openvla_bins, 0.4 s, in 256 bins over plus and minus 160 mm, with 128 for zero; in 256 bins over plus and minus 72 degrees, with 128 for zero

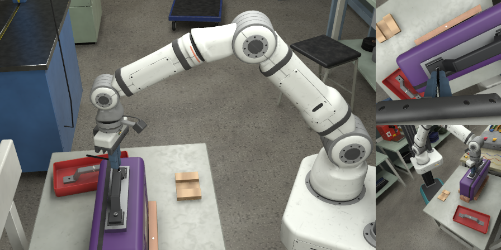R -195 102 1233, 2 82 58, -30 56 -78, 4. Base. Camera 1793, -2 -81 -59

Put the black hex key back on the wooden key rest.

129 126 127 128 127 127 0 128 128 128
